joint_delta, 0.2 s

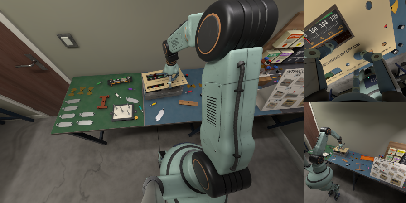R joints -7 33 94 -12 53 155, 520 22 154, -4 -16 -99, -78 -62 13, 67, tips 0 -57 147, 2 3 138, -54 36 146. Torso joints 318. Base. Head -5 60. Camera 35 204 713, 50 -4 -87, -9 -100 0

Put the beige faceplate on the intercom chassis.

R491512487507500535484t499520498i503502501m520474498 B500500500 E499499
